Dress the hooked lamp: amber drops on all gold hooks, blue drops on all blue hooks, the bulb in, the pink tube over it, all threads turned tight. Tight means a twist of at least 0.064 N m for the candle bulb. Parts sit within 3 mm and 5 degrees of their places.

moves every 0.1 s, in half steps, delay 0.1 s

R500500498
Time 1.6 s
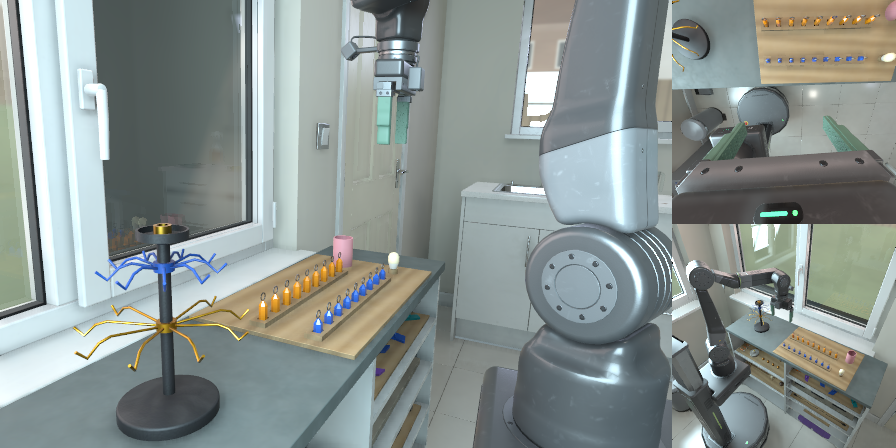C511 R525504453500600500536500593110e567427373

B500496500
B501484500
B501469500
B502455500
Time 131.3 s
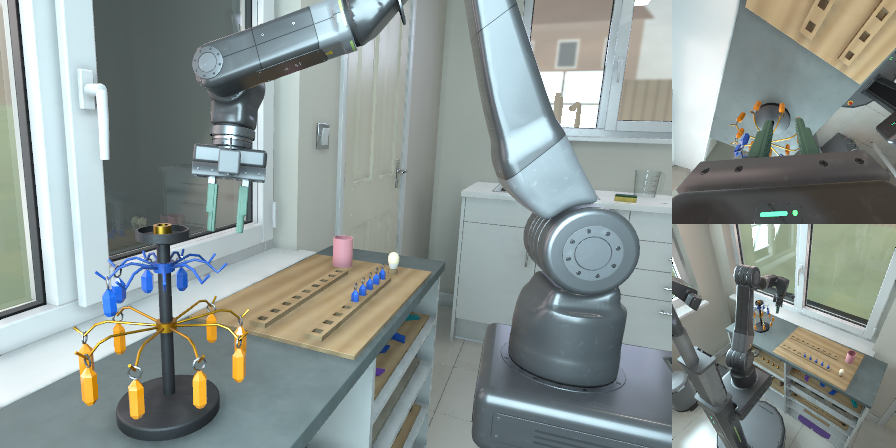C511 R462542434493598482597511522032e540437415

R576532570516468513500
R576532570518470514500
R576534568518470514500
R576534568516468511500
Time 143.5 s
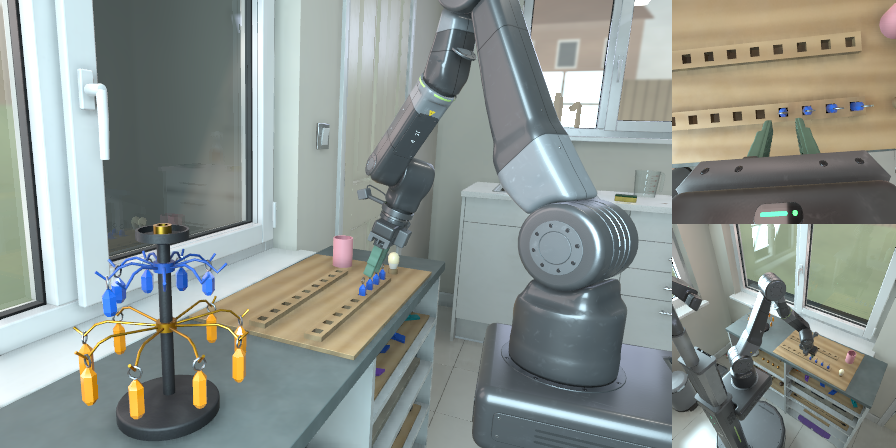C511 R522577500469594514542500591032e554440448

R499500496
hold
hold
R493524503
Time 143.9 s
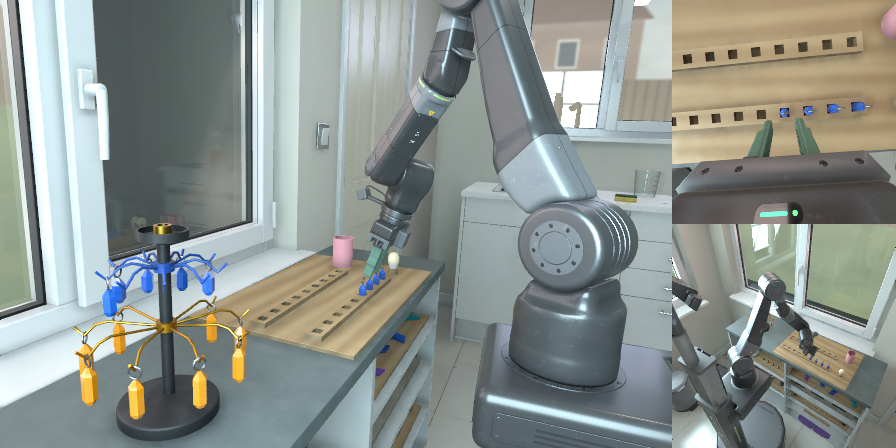C511 R522577500469594514542500591032e554440448

R484548507
R480556508
R485546505500500500468
R491526502
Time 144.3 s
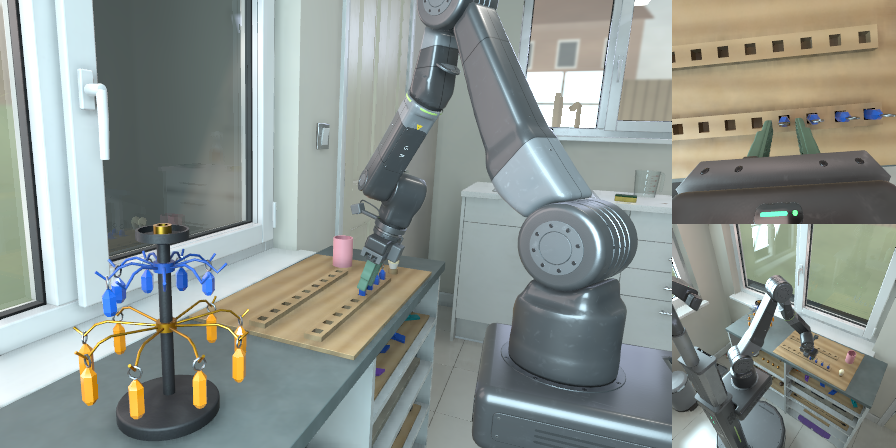C511 R518587501469594514542500591032e547446456

R498510498
hold
R501500496
R500500498
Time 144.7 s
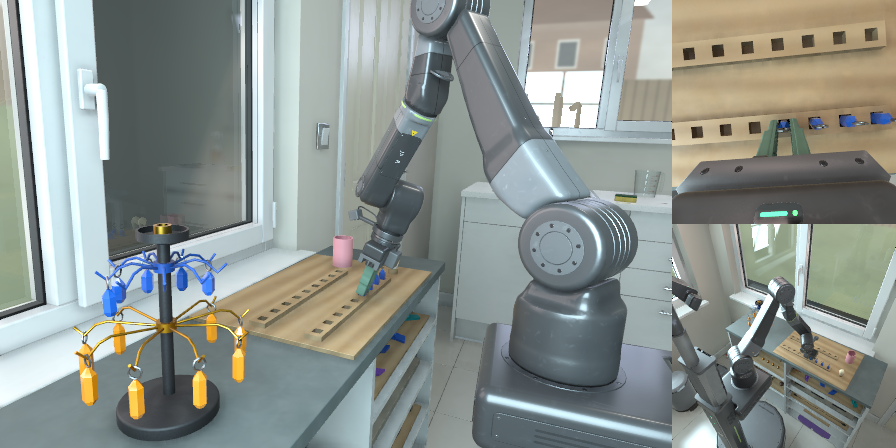C511 R518589501469594514542500591016e546447457

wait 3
R500482498
R499460494502498500500
R492436476502496500500
R484424456500494500500
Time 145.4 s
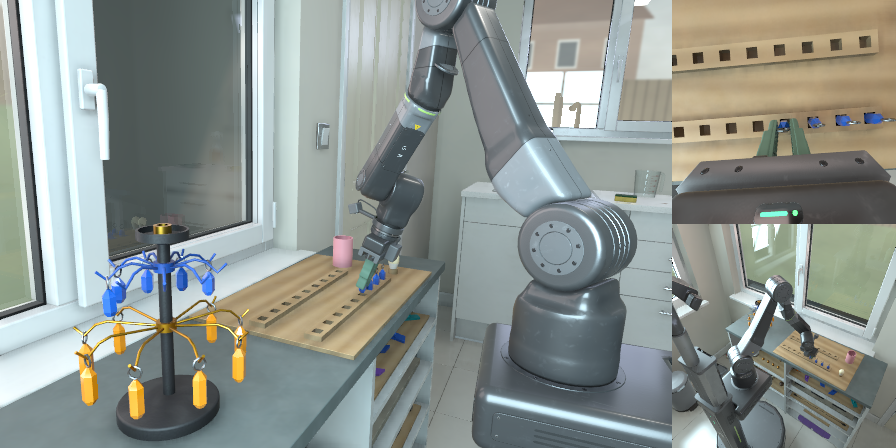C511 R517581500469594514541500591016e549443451

R473430431500490498500
R465446411500484498500
R459456400498482500500
R459460400498484500500
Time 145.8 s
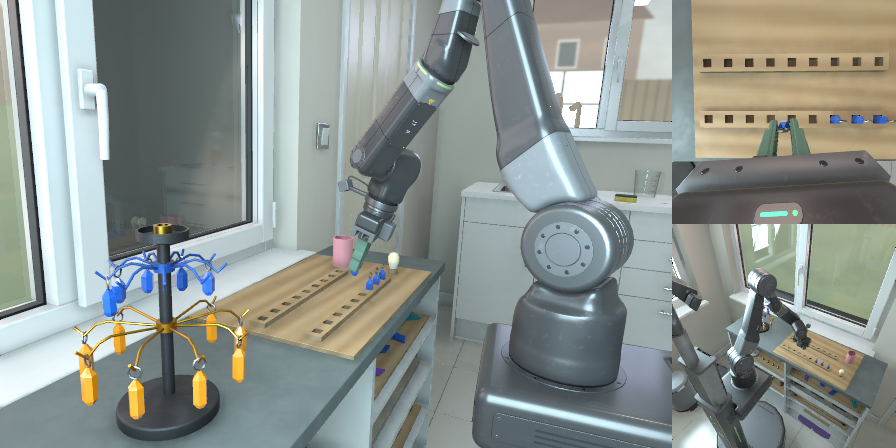C511 R510569482469594511531499595016e554434433

R459462400498484500500
R459466398498482500500
R457466398500482500500
R457466398500482500500
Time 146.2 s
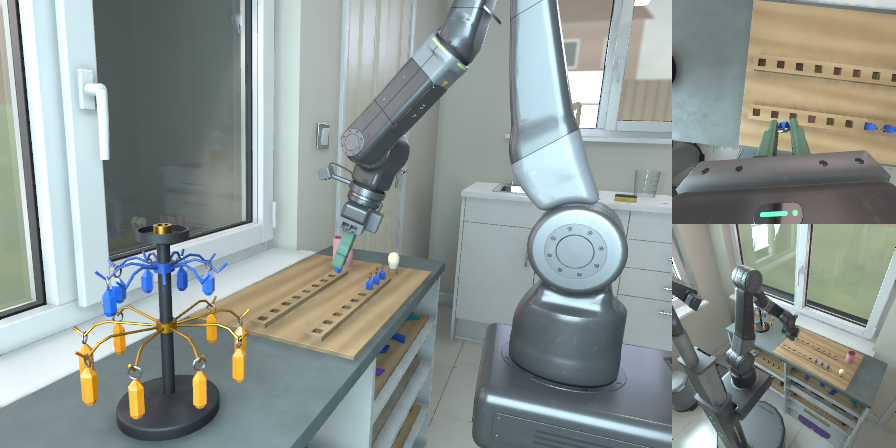C511 R501561461468595507519499598016e560430419

R459468398498482502500
R459470400498482502500
R457468400498482502500
R455468397498482500500
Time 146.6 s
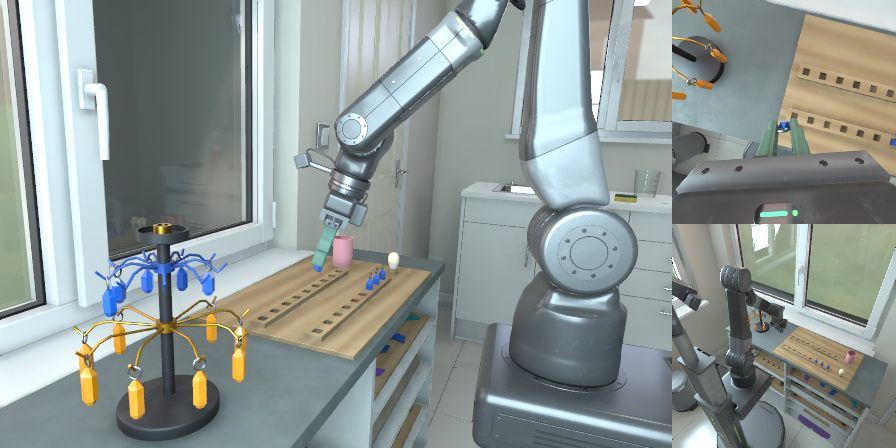C511 R492554439467595502506500600016e565428411

R455468399500482502500
R455472399500484502500
R453472399498484502500
R453474399498482502500
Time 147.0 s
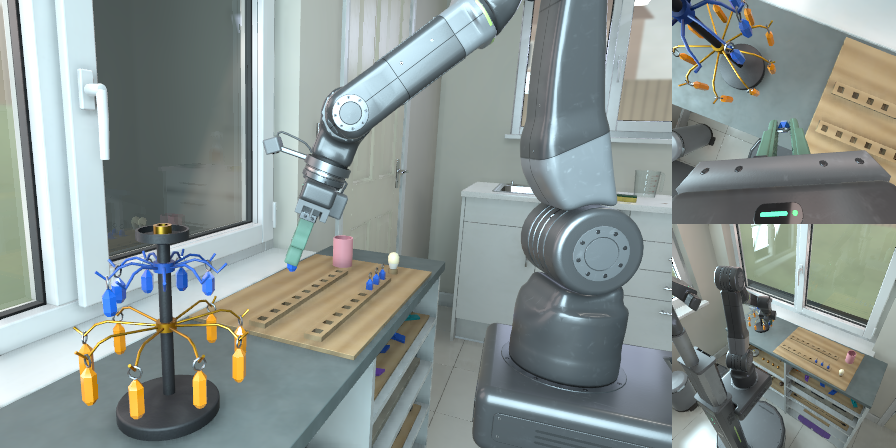C511 R482548417467594499494499600016e567428406

R450478402498482502500
R448484410498484502500
R454500436498490502500
R462514464500494502500
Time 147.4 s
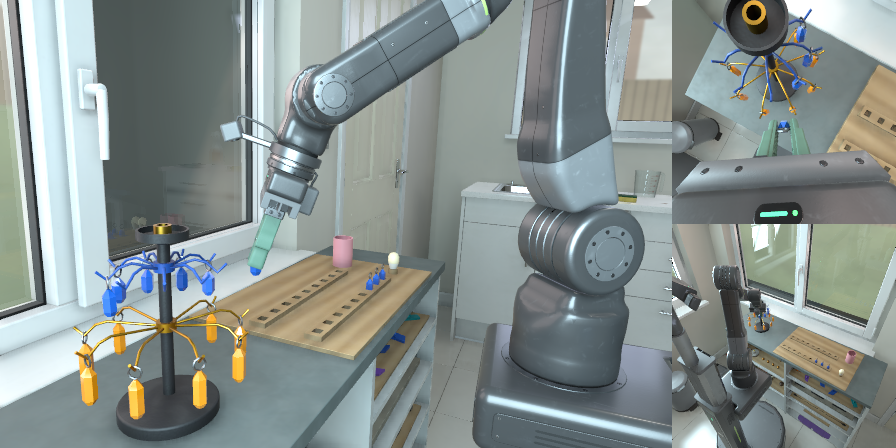C511 R471545397467594494483500598016e562429401

R478514487
hold
hold
hold
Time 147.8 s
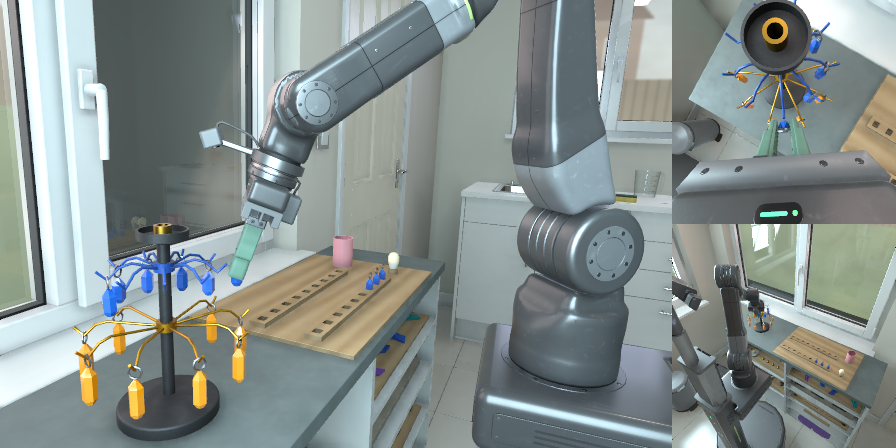C511 R469547396466594494482500598016e558430400

hold
hold
R502500502
R503500505
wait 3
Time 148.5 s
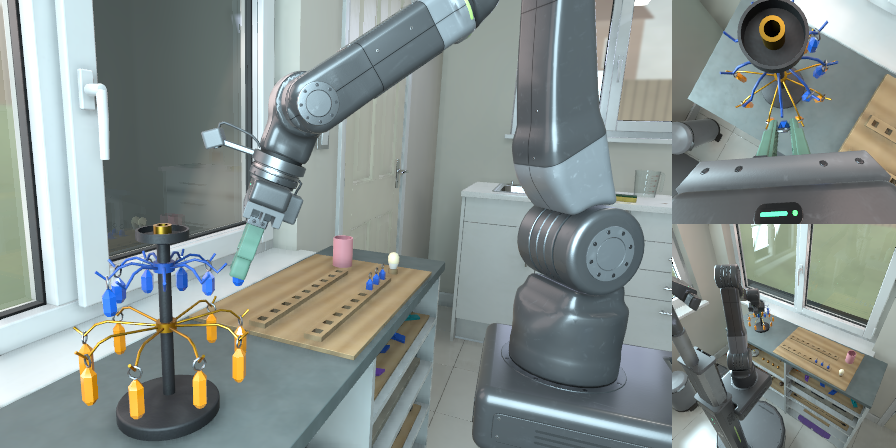C511 R469547397466594494482500598016e558430400

R494508501
R486516499
R482518498
R486516499
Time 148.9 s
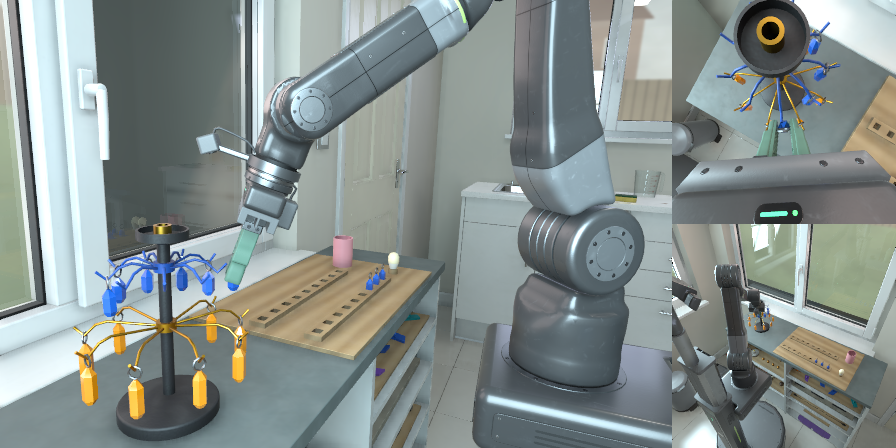C511 R466550397466594494482500598016e554431400

R488514498
R488514498498500500516
R488516498
R492514500
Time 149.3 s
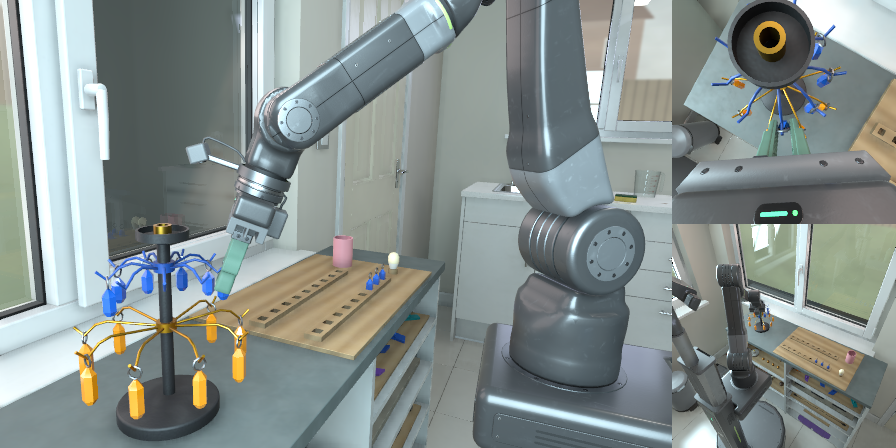C511 R463553396467594493482500598032e550433399

hold
hold
hold
hold
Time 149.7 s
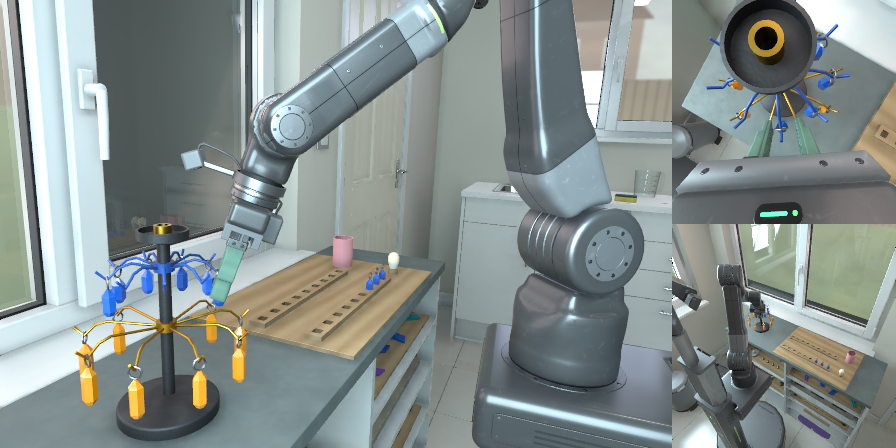C511 R463553396466594493482500598032e549433399

hold
R514480503
R526456505
R541434510
R551428520502502500500
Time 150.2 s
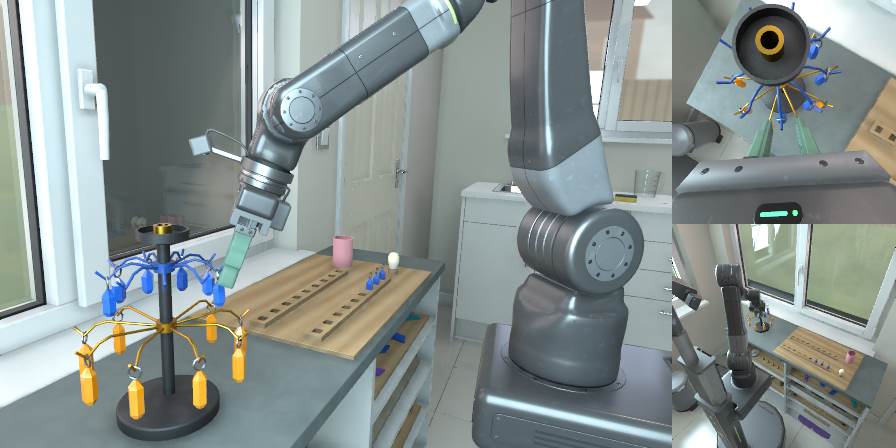C511 R468545397466594493482500598032e558430401

R556450548502508500500
R559482575500512498500
R555506590498514498500
R551518592500514498500
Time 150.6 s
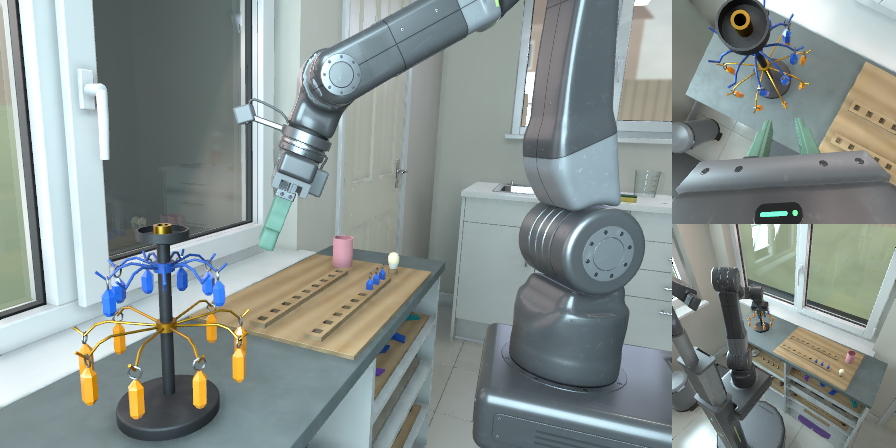C511 R480539411466594496489500599032e572427406

R551522592500514498500
R549524593500514498500
R548526595502516498500
R546528595502516498500
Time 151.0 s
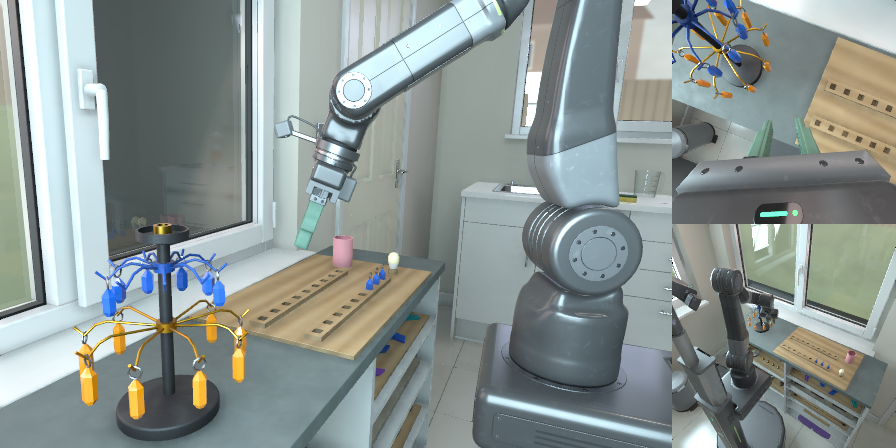C511 R490545431467594500500500600032e574427408

R547530593500516500500
R547530593500516500500
R546530595502514498500
R546530595502514498500
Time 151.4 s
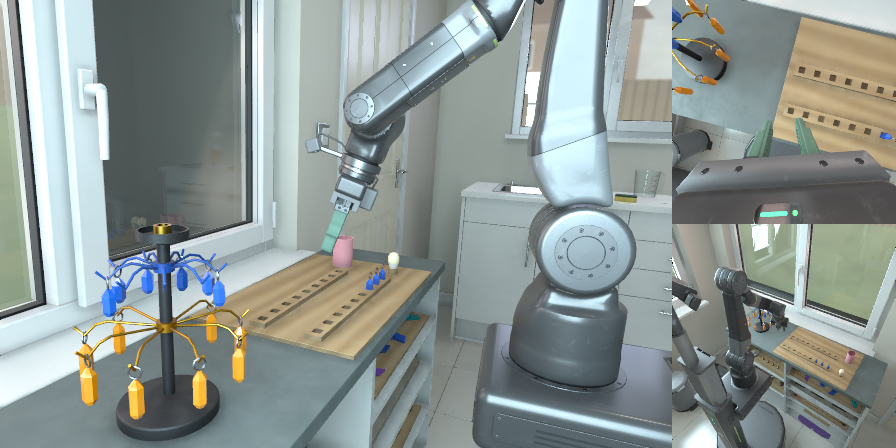C511 R501551451467594503511501599032e571428412

R547530593502516500500
R547532593502516500500
R546532595502516498500
R545532594502514498500
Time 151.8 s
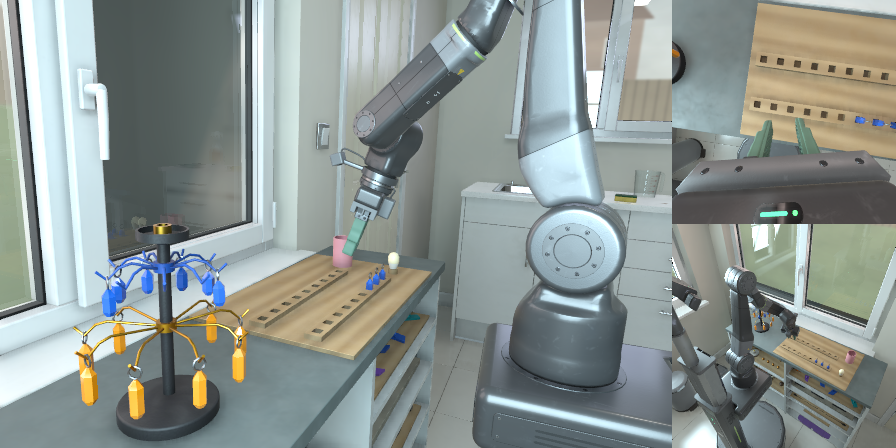C511 R511558472468594507522500597032e565429422

R545532594502514500500
R545534594502516500500
R545534592500516500500
R543536590500514500500
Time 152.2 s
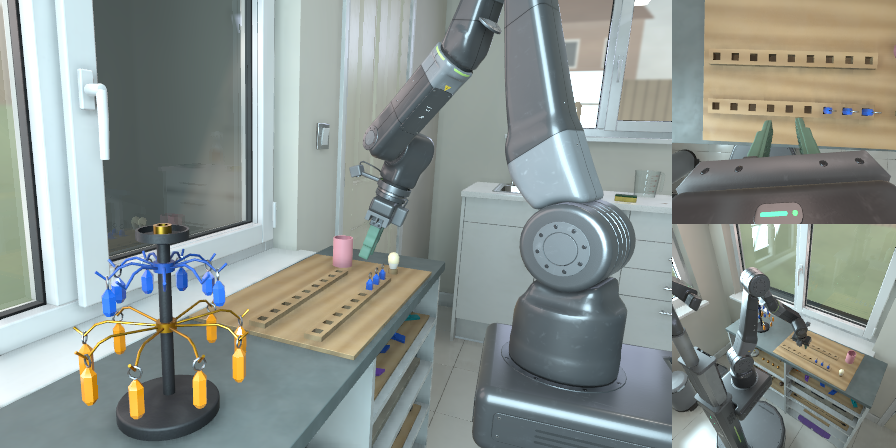C511 R520565492468594511533500594032e561433436

R540538587502514500500
R533542580502512500500
R519540557502510500500
R506536530
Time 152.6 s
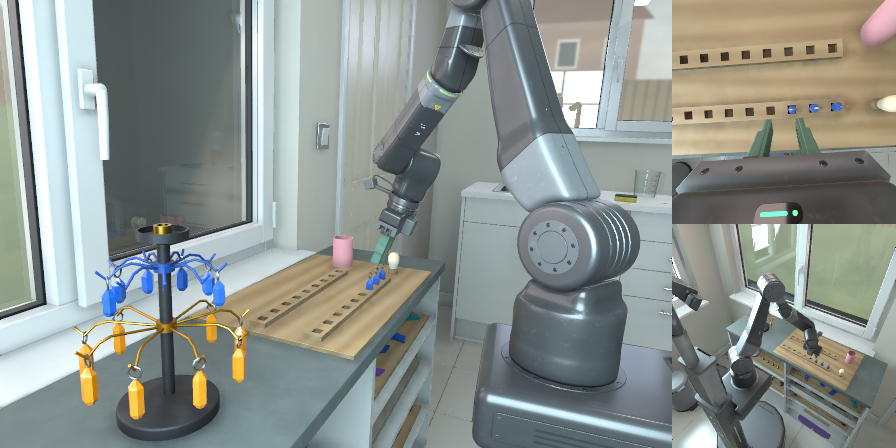C511 R527575510469594514542500591032e558440451

R498520508
hold
R500498498
hold
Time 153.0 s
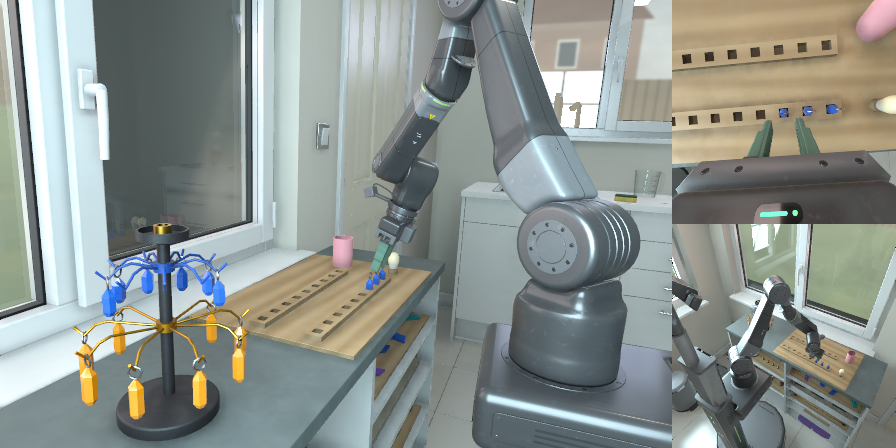C511 R527577510469594514542500591032e557442454

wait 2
R499498496
hold
R501498496
hold
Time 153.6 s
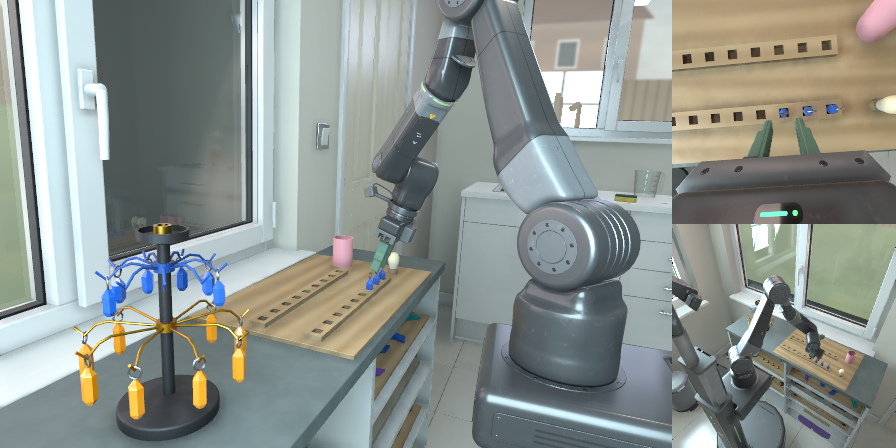C511 R527577510469594514542500591032e556441454

hold
hold
R492524500
R485548505
R482556507
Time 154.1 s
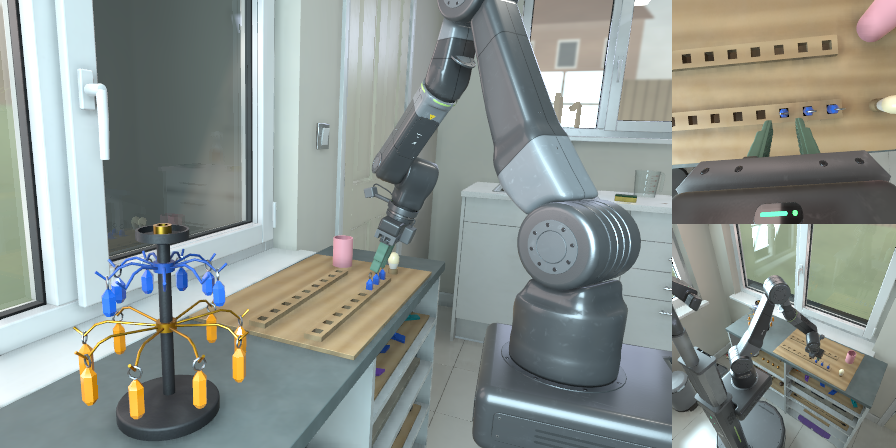C511 R526580510469594514542500591032e553445458

R485546505500500500468
R491526502
R496508499
R500500498
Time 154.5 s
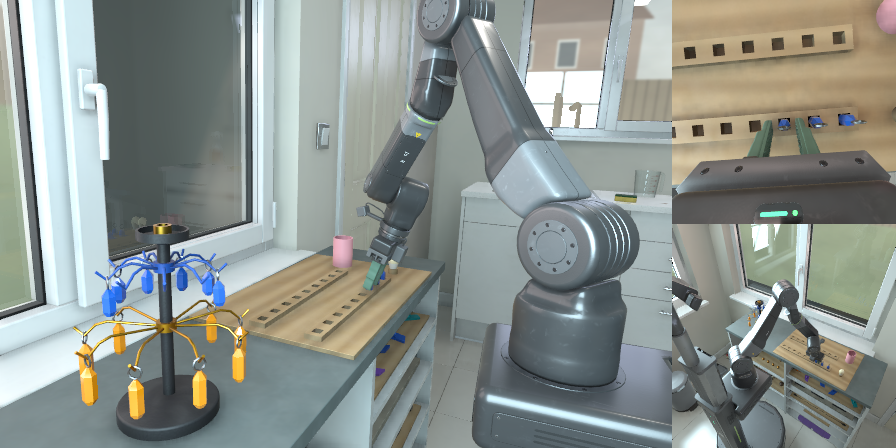C511 R523588512469594514542500591018e550449463

hold
hold
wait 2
R500482498
R499462494
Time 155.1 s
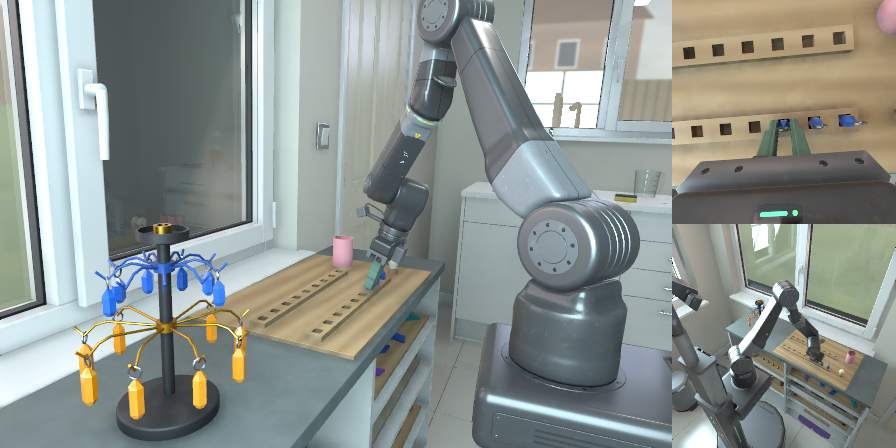C511 R523587512469594514542500591017e550448462

R494442478
R486430458500502500500
R476436434
R468452414
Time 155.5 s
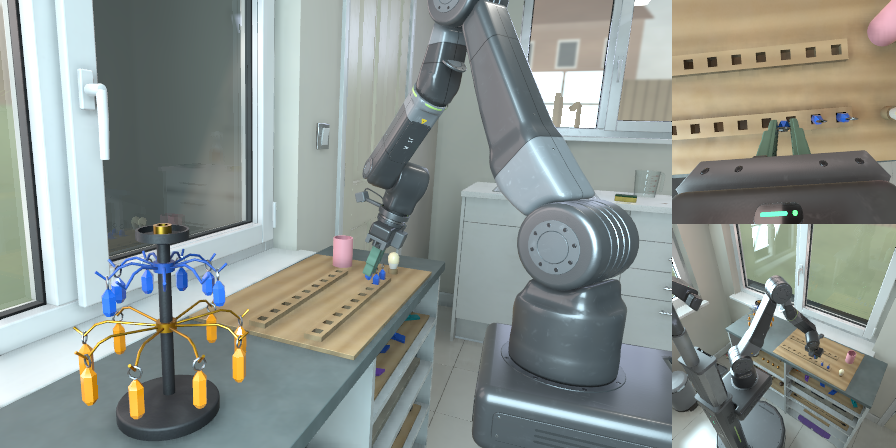C511 R520574503469594514543500590017e554440448

R464464405500502500500
R462468403
R462470403
R464472403500502502500
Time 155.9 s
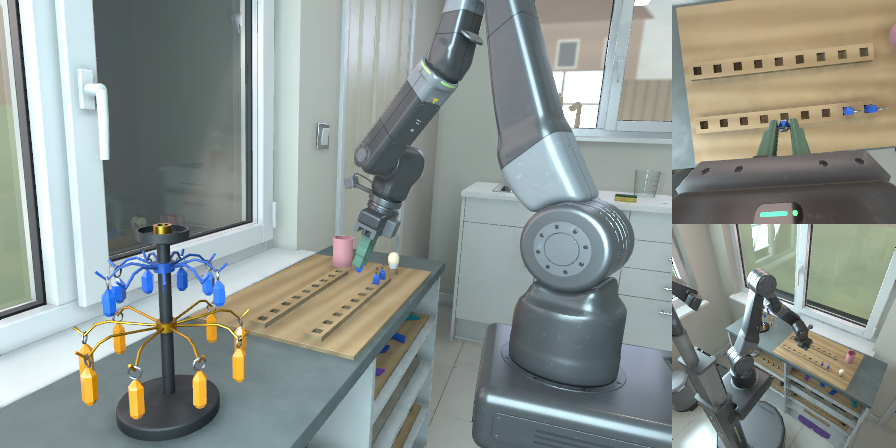C511 R512567483470594515543499590017e556433431

R464472403
R462472403
R462474403500502500500
R462476403
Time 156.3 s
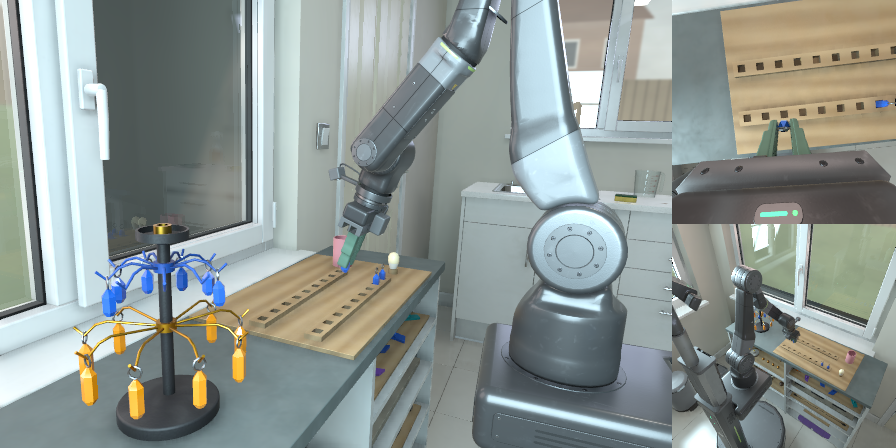C511 R505562465470594516544499590017e560430418

R462476403498502502500
R462476403498502502500
R462476403
R462476403498502500500
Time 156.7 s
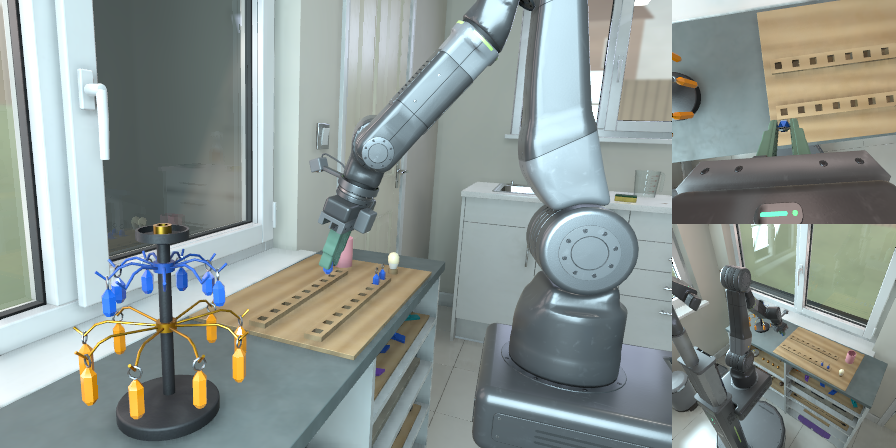C511 R496557444470594516546499589017e565428409

R462478403
R462478403498502502500
R460478402498502502500
R460478402498502500500
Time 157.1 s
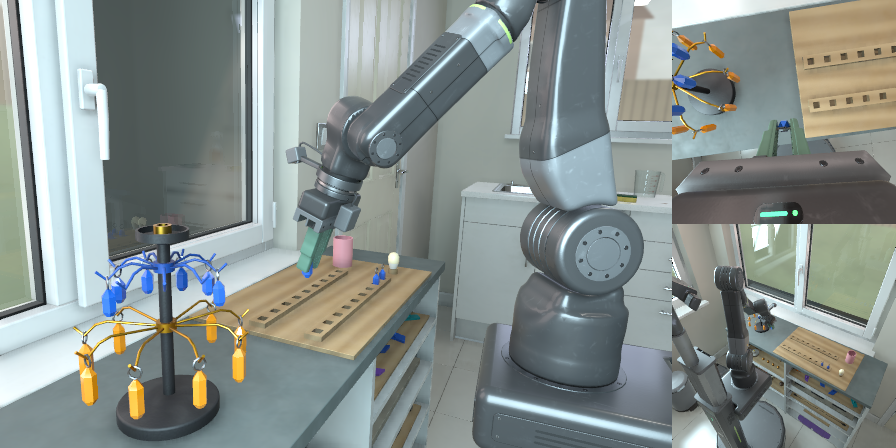C511 R488552422470594517547500588017e567428404

R458478404
R458478404498502500500
R458480404
R457482406500502500500
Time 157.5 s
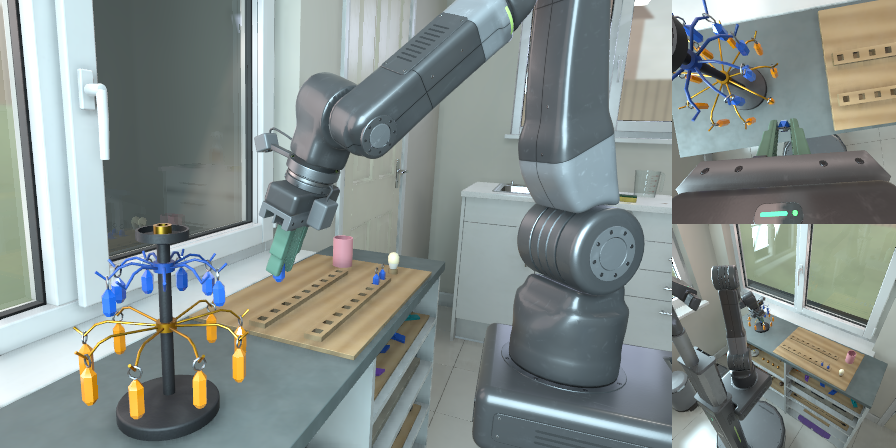C511 R479547401470594517548500588017e563429398

R455484409500502500500
R455490420
R459504449
R467514479
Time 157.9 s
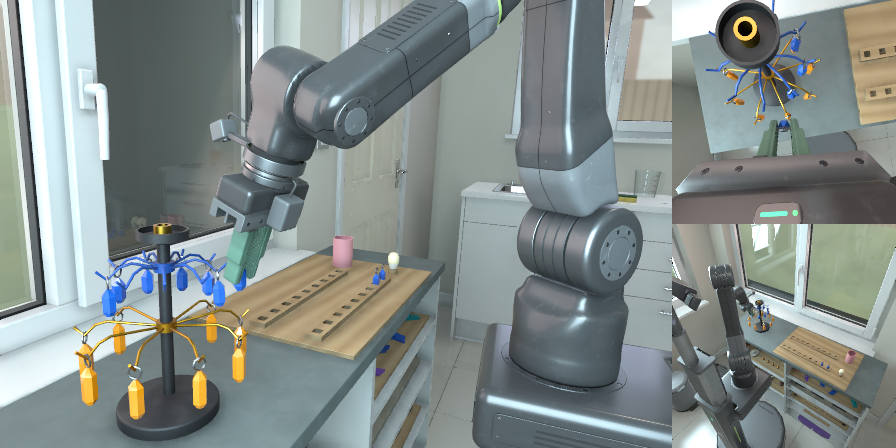C511 R470544382471594517549499587017e555432391

R482512498
hold
hold
hold
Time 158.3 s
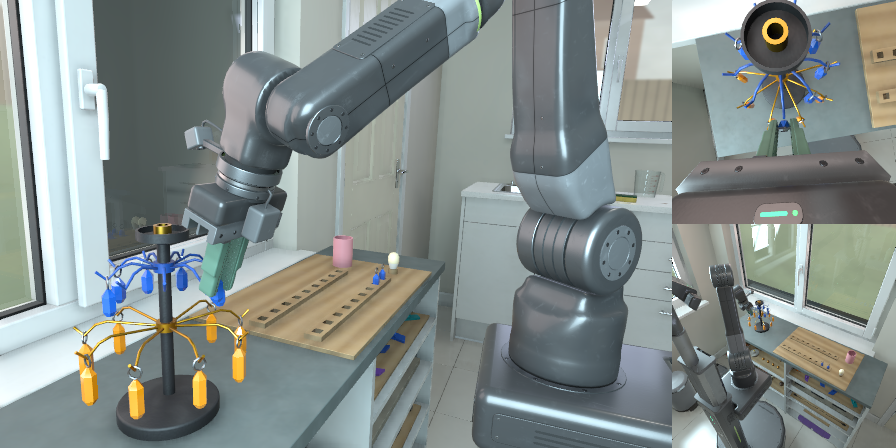C511 R466547381470594517549500587017e552433390

R502498500
hold
R502498502
R503498505
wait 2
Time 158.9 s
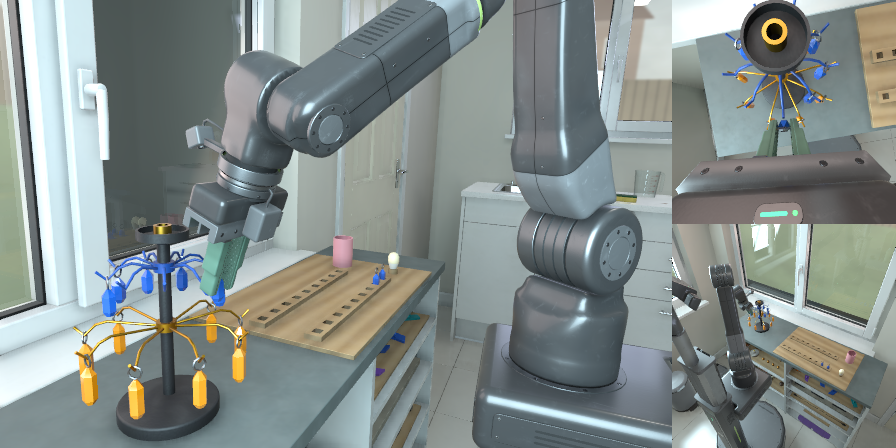C511 R466546382470594517549500587017e552433390

R502500500500502500500
hold
R497504504
R490512508
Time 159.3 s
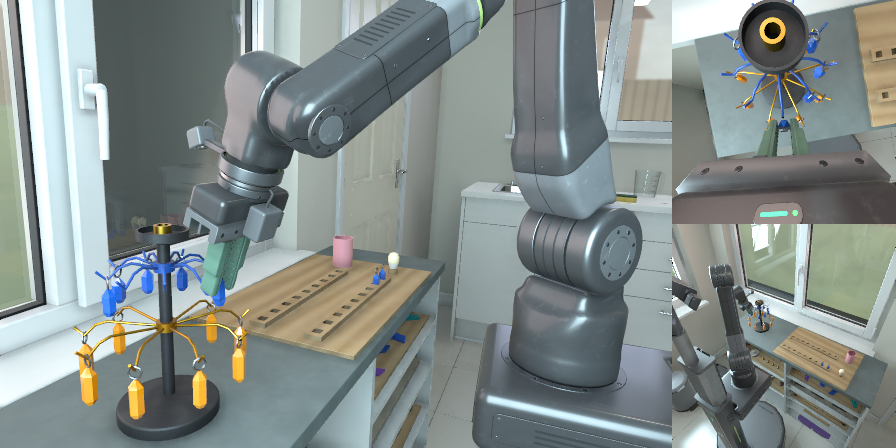C511 R466547382471594517550500587017e552433390

R486516511
R487516512
R488516510
R488514508
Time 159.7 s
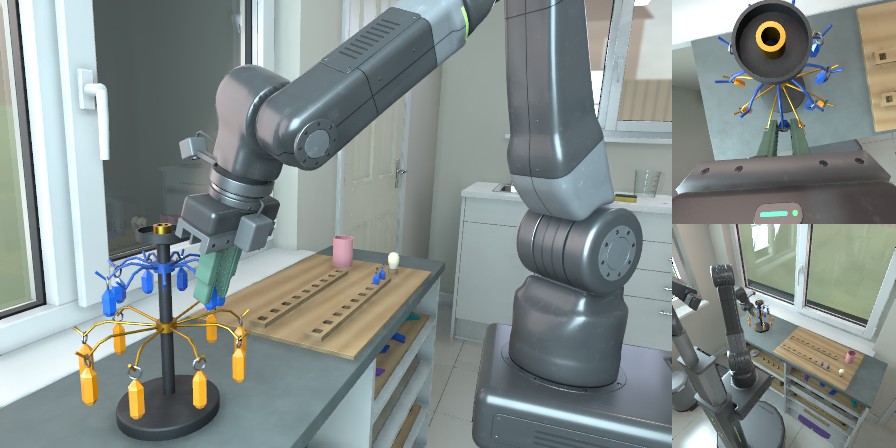C511 R463551384471594517550500587017e547435389

R491512506500500500515
R495510505
R497506504
R499502504
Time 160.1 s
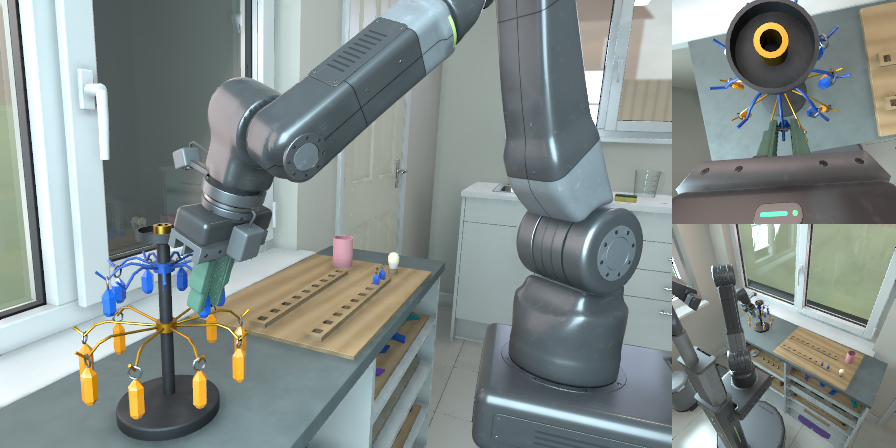C511 R461553384471594517550499587019e545436388

hold
hold
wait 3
R513478494
R524454491
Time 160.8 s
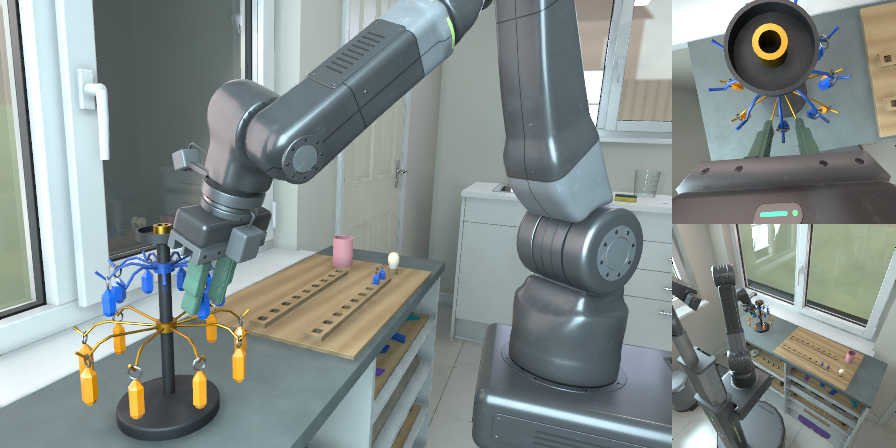C511 R461553385471594517550499587032e546436389

R539432489500498502500
R547426497
R554450535
R557484574
